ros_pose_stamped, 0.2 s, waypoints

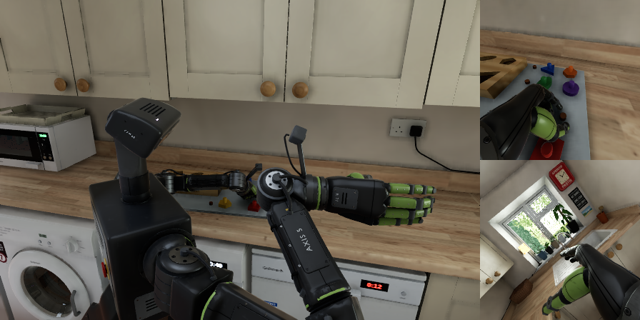R 403 -377 420, 99 1 -14, 3 -99 14, 96, tips 15 -12 123, 21 106 124, 4 106 125, -13 107 122, -28 104 102. L 592 325 29, 60 -15 -78, -24 -97 0, 16, tips 15 -25 124, 15 -69 125, 6 -44 75, -10 -40 66, -21 -39 60. Base. Camera -110 -678 665, 48 80 -35, 86 -52 0
right_pose: {position: {x: 0.4032, y: -0.3770, z: 0.4199}, orientation: {x: 0.752, y: 0.054, z: 0.656, w: 0.043}}
right_gripper: {position: 0.0960}
right_thumb: {thumb_x: 0.0149, thumb_y: -0.0119, thumb_z: 0.1231}
right_index: {index_x: 0.0211, index_y: 0.1056, index_z: 0.1242}
right_middle: {middle_x: 0.0039, middle_y: 0.1062, middle_z: 0.1253}
right_ring: {ring_x: -0.0126, ring_y: 0.1067, ring_z: 0.1216}
right_little: {little_x: -0.0281, little_y: 0.1044, little_z: 0.1022}
left_pose: {position: {x: 0.5923, y: 0.3252, z: 0.0290}, orientation: {x: 0.938, y: -0.115, z: 0.326, w: 0.038}}
left_gripper: {position: 0.0164}
left_thumb: {thumb_x: 0.0148, thumb_y: -0.0250, thumb_z: 0.1242}
left_index: {index_x: 0.0152, index_y: -0.0687, index_z: 0.1251}
left_middle: {middle_x: 0.0064, middle_y: -0.0440, middle_z: 0.0746}
left_ring: {ring_x: -0.0100, ring_y: -0.0402, ring_z: 0.0659}
left_little: {little_x: -0.0210, little_y: -0.0391, little_z: 0.0596}
base: {forward: 0.0000, left: 0.0000, turn_left: 0.000}

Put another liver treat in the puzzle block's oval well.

right_pose: {position: {x: 0.4034, y: -0.3770, z: 0.4198}, orientation: {x: 0.752, y: 0.054, z: 0.656, w: 0.043}}
left_gripper: {position: 0.0095}
left_thumb: {thumb_x: 0.0148, thumb_y: -0.0300, thumb_z: 0.1242}
left_index: {index_x: 0.0152, index_y: -0.0647, index_z: 0.1251}
left_ring: {ring_x: -0.0100, ring_y: -0.0402, ring_z: 0.0660}
left_little: {little_x: -0.0214, little_y: -0.0392, little_z: 0.0589}
